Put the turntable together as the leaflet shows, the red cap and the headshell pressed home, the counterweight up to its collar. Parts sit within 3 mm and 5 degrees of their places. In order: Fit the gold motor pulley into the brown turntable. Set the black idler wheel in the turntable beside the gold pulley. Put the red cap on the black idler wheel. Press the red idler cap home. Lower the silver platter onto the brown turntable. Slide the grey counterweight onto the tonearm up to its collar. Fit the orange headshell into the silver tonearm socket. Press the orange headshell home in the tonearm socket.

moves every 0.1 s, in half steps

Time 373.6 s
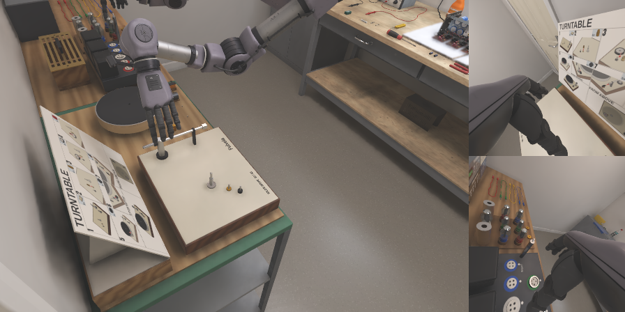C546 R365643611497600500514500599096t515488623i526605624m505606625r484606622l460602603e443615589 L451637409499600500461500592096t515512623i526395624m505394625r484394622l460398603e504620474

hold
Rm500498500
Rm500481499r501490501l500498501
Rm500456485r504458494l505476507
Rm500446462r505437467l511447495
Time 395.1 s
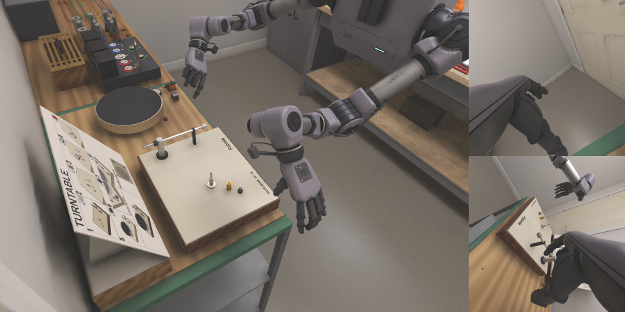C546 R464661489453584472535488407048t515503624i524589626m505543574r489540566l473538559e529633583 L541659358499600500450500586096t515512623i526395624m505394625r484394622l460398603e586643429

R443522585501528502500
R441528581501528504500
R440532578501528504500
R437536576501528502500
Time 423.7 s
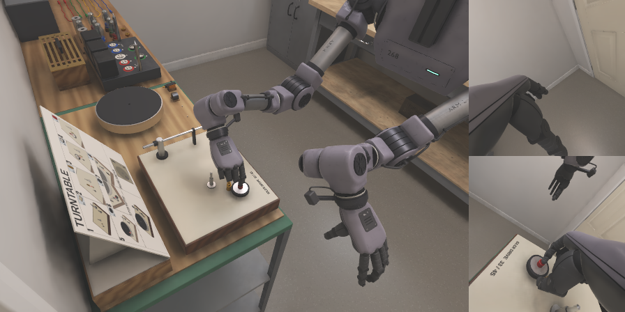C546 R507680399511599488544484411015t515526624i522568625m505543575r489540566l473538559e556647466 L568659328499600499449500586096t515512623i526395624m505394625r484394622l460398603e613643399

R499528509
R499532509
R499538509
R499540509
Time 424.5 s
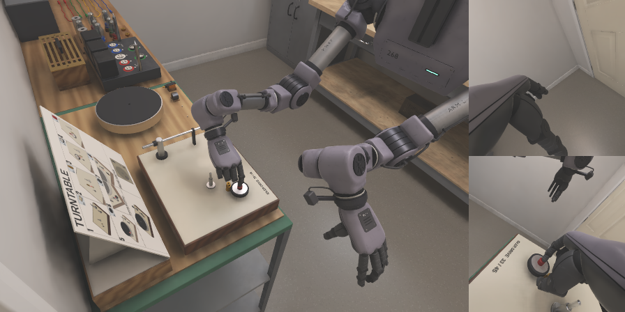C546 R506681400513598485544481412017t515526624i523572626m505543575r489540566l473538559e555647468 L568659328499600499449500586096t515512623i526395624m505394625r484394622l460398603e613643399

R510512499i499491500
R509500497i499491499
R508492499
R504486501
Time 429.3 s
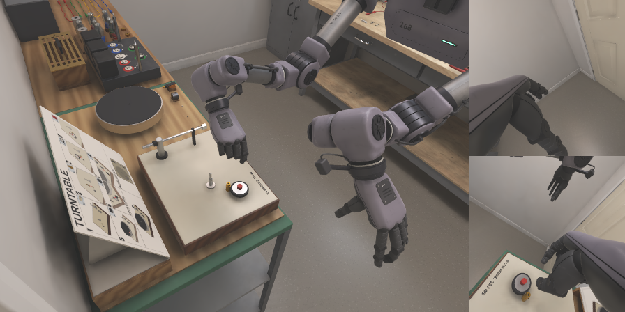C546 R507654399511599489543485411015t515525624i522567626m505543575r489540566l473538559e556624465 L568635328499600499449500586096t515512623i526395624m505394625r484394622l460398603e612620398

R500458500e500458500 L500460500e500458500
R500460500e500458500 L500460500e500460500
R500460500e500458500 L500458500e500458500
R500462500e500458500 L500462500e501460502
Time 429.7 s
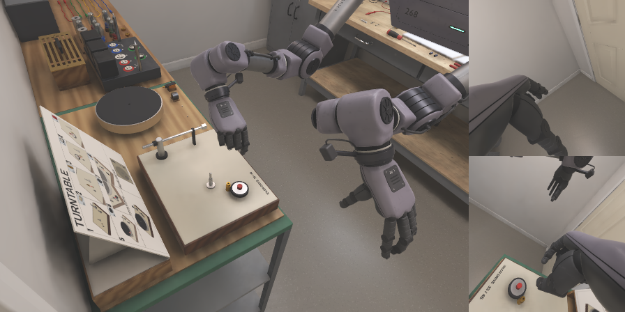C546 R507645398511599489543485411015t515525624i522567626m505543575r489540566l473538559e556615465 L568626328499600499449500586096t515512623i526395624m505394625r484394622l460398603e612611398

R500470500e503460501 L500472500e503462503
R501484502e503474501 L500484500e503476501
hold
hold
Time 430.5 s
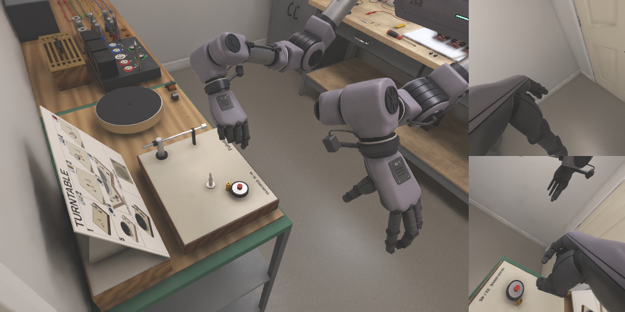C546 R507641399511599489543485411015t515525624i522567626m505543575r489540566l473538559e556609465 L568622328499600500449500586096t515512623i526395624m505394625r484394622l460398603e613606399

R499500498503506497500 L499504503503500503500t500494501i499507501m500507500r501507500l501505503
R501502497506510492500 L497510503508498506500t500491501i499509501m500510500r501509500l501507503
R501502497509514489500 L494518508514498510500t500490500i499509500m500511500r501510500l501506503
R501504497511520488500 L493526511520498514500t500490500i499509500m500510500r501510500l501506503
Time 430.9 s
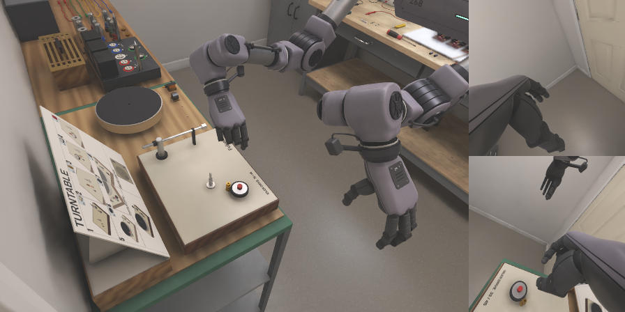C546 R507641398516598493535487407015t515525624i522567626m505543575r489540566l473538559e556609465 L567625330493599507449490585079t515500624i525407626m505406625r485406622l462405607e613606398

R501504497514526485500 L492532513525496519500t500495500i500502500m500501500r501506500l501505502
R504506499515528482500 L493534515528496520500t500488501i500505500m500504500r501506500l501507502
R501504497515528482500 L493536515528496520500t500498500i500500499m500502500r500501500
R502506499517528482500 L491538516528496520500t500498500i500503500m500505500r500503500
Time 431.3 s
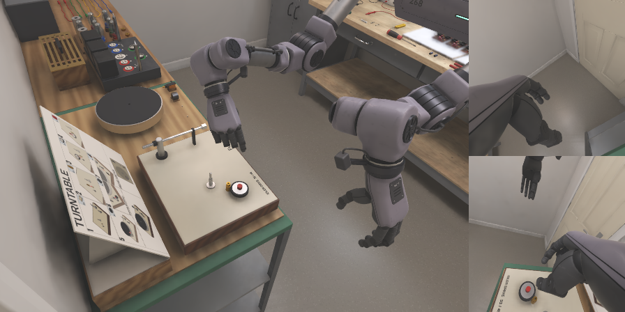C546 R508643398528596499513495401015t515525624i522567626m505543575r489540566l473538559e556609464 L565633334478594527449466579067t515493625i524411625m505411625r486412622l464413609e616608395

R501506497517528482500 L491536516528496520500t500495500i500503500m500502500
R501506497515528482500 L491536516530496519500t501479498i499511500m500505499
R502506499515528482500 L493538517530496519500t500501500i500502500m500501500
R502506499517530482500 L493538517529496522500
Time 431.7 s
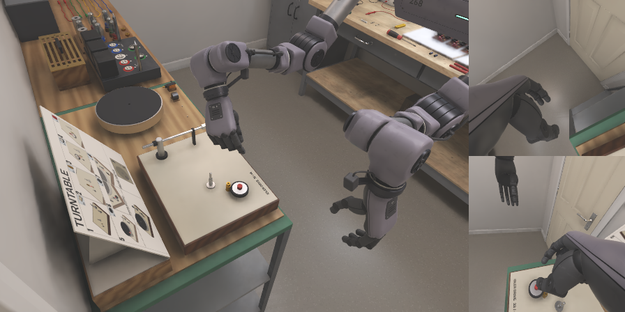C546 R509644398540592503495505400015t515525624i522567626m505543575r489540566l473538559e557608463 L562640338466584543453445569050t516481624i524418625m505414625r486414622l464413609e621611391

R502506499517530482500 L491538516529496522500
R502506499515528482500 L491538516528496520500
R500506500515528482500 L491538516528496520500
R502506499517528482500 L493536515525496519500
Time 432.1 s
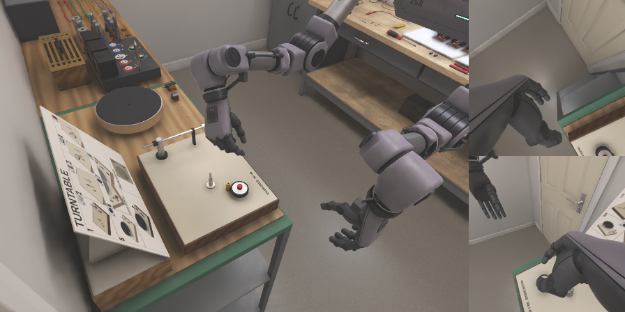C546 R510645398553585503475519405015t515525624i522567626m505543575r489540566l473538559e557608462 L560647342453566558461425554063t515492625i524414626m505413625r486414622l464413609e627615387

R502506499515528482500 L494530513522496516500
R502506499515528482500 L495524510517496513500
R502508499515528482500 L496514506511498509500
R502506499517528482500 L499510503
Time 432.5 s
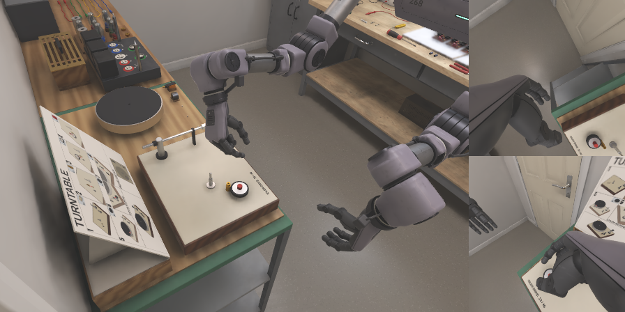C546 R511646398566575500458536417015t515525624i522567626m505543575r489540566l473538559e557608461 L558652344445553565468415542063t515492625i524414626m505413625r486414622l464413609e632617385

R502506499517528482500
R503506501515530482500 L499500503500500500500
R503506501514530485500
R503508503514530485500 L500500500
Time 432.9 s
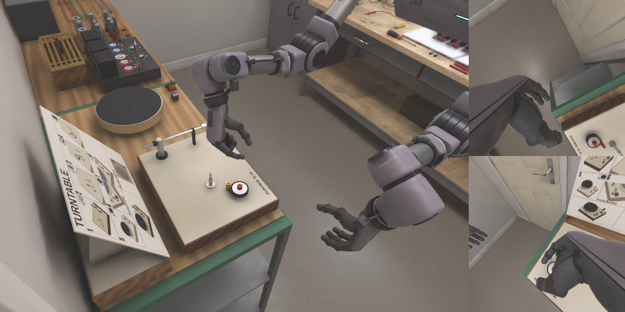C546 R512647398574567492447551433015t515525624i522567626m505543575r489540566l473538559e557608461 L558652345445553565468415542063t515492625i524414626m505413625r486414622l464413609e632617385

R503506501514532485500
R503506503514532487500
R505506502515534488500
R504506501513532489500
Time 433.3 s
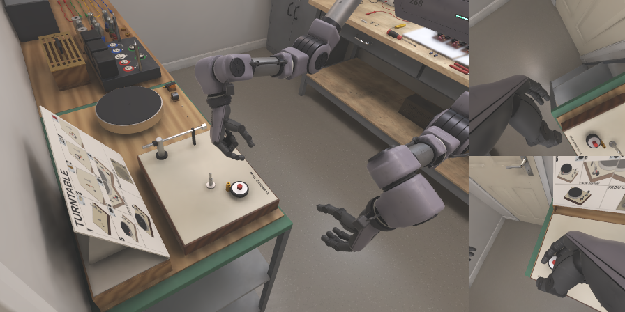C546 R513648398577561480438563453015t515525624i522567626m505543575r489540566l473538559e560610462 L558652344445553565468415542063t515492625i524414626m505413625r486414622l464413609e632617385

R504506501513532487500
R503506503513532487500
R505506502513532487500
R505506502514534487500
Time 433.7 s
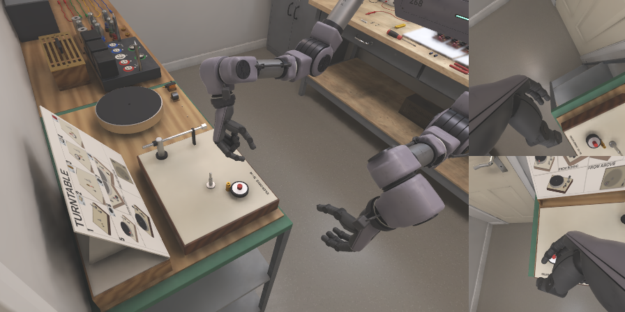C546 R513649398576556467436572475015t515525624i522567626m505543575r489540566l473538559e562613463 L558652344445553565468415542063t515492625i524414626m505413625r486414622l464413609e632617385

R505506502514532487500
R505506502514532487500
R507506502513532487500
R507506502513534489500
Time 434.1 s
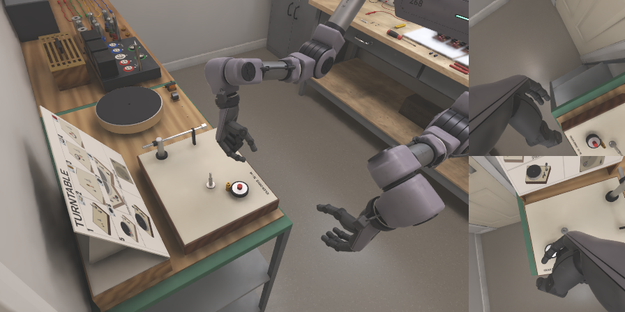C546 R514650398572553454440580498015t515525624i522567626m505543575r489540566l473538559e565615463 L558652344445553565468415542063t515492625i524414626m505413625r486414622l464413609e632617385

R505504502515534488500
R504504501514532487500
R506506500513532487500
R507506502513532487500
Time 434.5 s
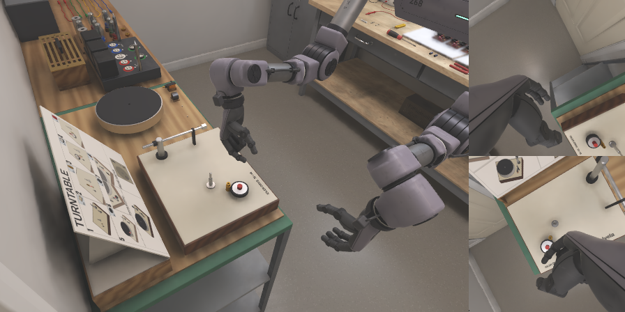C546 R515651397563552442450584520015t515525624i522567626m505543575r489540566l473538559e568616462 L558652344445553565468415542063t515492625i524414626m505413625r486414622l464413609e632617385

R507506502513532487500
R504504501513530489500
R504504501511524490500
R504502501508518493500
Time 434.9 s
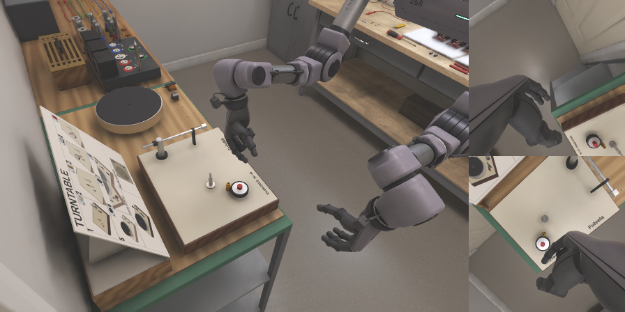C546 R516652397555552435463585537015t515525624i522567626m505543575r489540566l473538559e570617462 L558652344445553565468415542063t515492625i524414626m505413625r486414622l464413609e632617385

R503502501506514494500
R502502499503510497500
R500500500
hold
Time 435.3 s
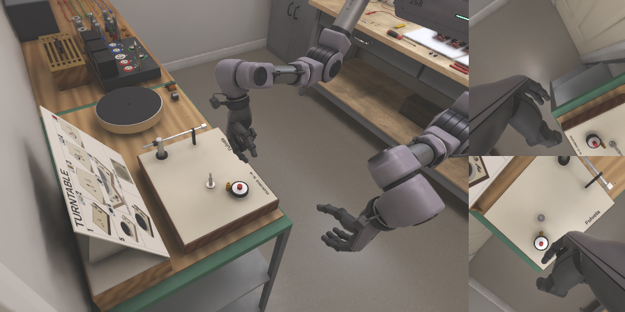C546 R516652397552553433466585540015t515525624i522567626m505543575r489540566l473538559e571617461 L558652344445553565468415542063t515492625i524414626m505413625r486414622l464413609e632617385

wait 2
Rt500499500i500502500
Rt500492502i501512502m500501511r500499505l500500501
Rt500478502i502525502m500512532r500501525l501497514
Rt500470499i503528499m500542546r499527550l499510539
Rt500473497i502524497m500554537r496554548l492543546
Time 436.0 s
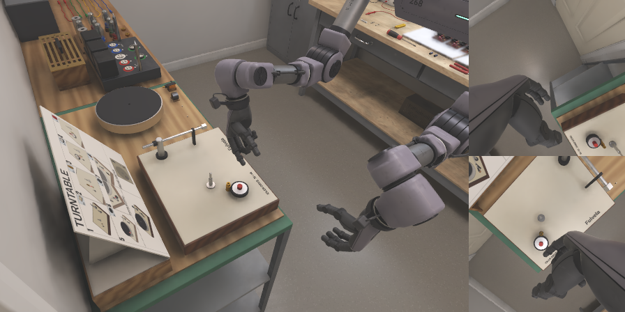C546 R516652397552553433466585540055t515504626i525591628m505557610r489543597l474535579e571617461 L558652344445553565468415542063t515492625i524414626m505413625r486414622l464413609e632617385

Ri501514497m500543515r495561526l487563526
Rm500525501r497533505l490547505
Rm500512499r499516498l495524494
Rr499507498l498508496
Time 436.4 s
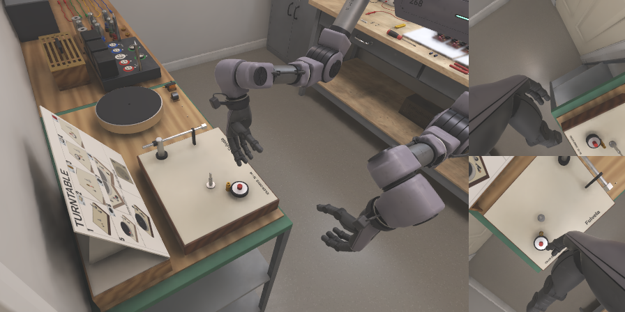C546 R516652397552553433466585540096t515488623i526605624m505603625r485599623l462596606e571617461 L558652344445553565468415542063t515492625i524414626m505413625r486414622l464413609e632617385

Rl499504498
B502499498
Rr500501500 B508496491
B516492481
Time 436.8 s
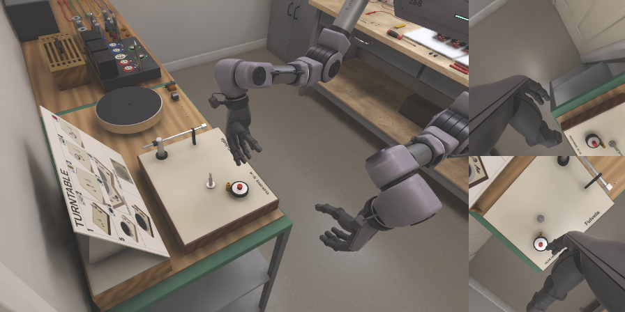C546 R516653398552553432467585541096t515488623i526605624m505606625r484606621l460601604e569617462 L557653345446553565468415542063t515492625i524414626m505413625r486414622l464413609e630617385

B524488471
B533484461
B540481452
B547477445
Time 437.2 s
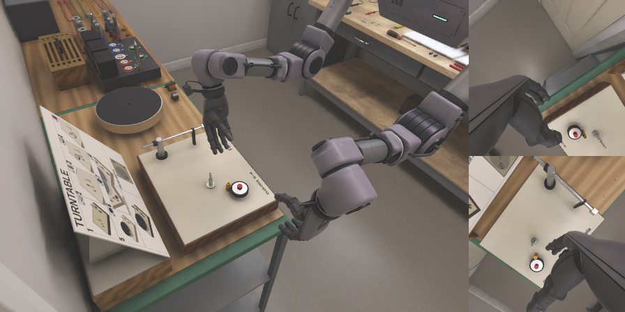C546 R494653411543553427471585544096t515488623i526605624m505606625r484606621l460602603e555617468 L529652353453553571474415546063t515492625i524414626m505413625r486414622l464413609e607617384

B551475440
B556471433
B559469428
B560469427
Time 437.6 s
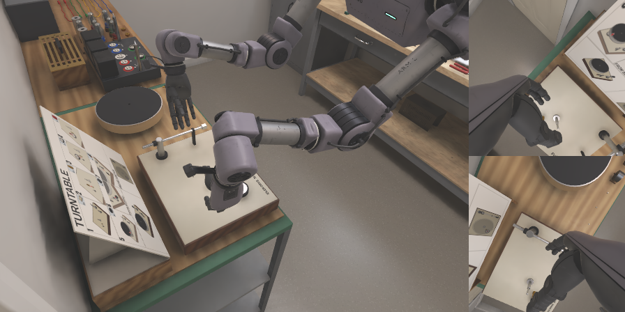C546 R464652433530553421479585548096t515488623i526605624m505606625r484606621l460602603e532617482 L489652371466553578482415550063t515492625i524414626m505413625r486414622l464413609e566617390

B561468425
B563467424
B562468426
B559470429
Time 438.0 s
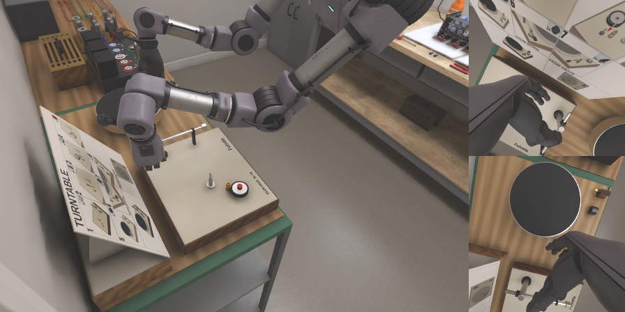C546 R432652471512553416490585552096t515488623i526605624m505606625r484606621l460602603e509617503 L443652404484553584493415552063t515492625i524414626m505413625r486414622l464413609e522617406

B555471433
B550474439
B546477444
B540480452
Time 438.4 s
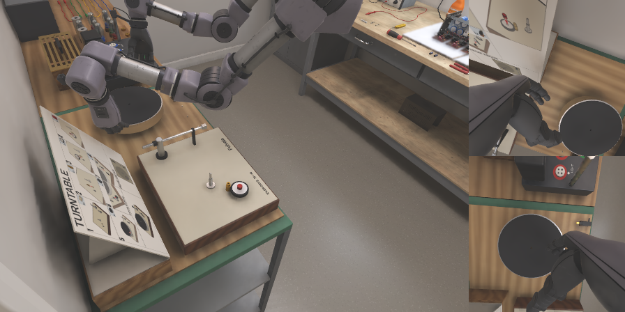C546 R411652512494553415502585553096t515488623i526605624m505606625r484606621l460602603e494617524 L407652445502553585504415553063t515492625i524414626m505413625r486414622l464413609e489617426

B534484460
B526488470
B517492479
B509496489
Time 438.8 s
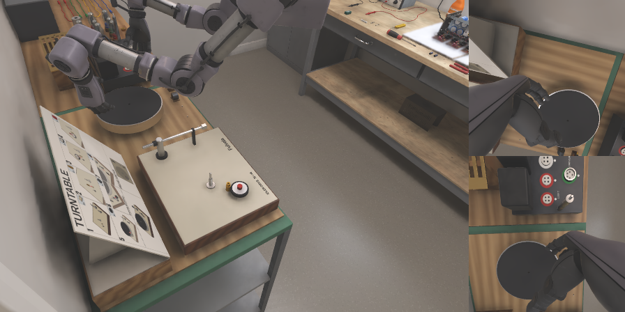C546 R404652533486553416507585552096t515488623i526605624m505606625r484606621l460602603e488617536 L393652466511553584510415552063t515492625i524414626m505413625r486414622l464413609e473617439

hold
hold
hold
R500500500
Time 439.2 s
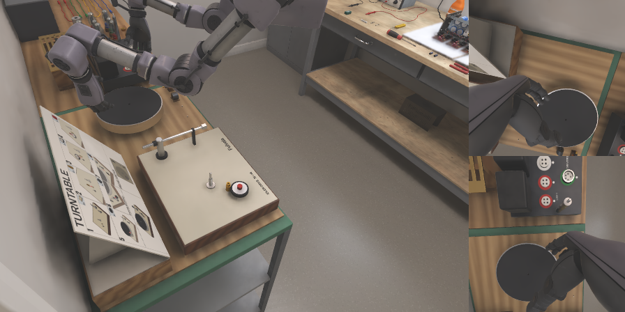C546 R404653533485553416507585552096t515488623i526605624m505606625r484606621l460602603e488617536 L393652467511553584510415552063t515492625i524414626m505413625r486414622l464413609e472617440

hold
hold
R500502500r500499500 L500502500
R500508500t500503501i500497501m500496500r500495500l501497501 L502508499
R503518501t500506501i499493501m500493500r501492500l501495503 L502518499
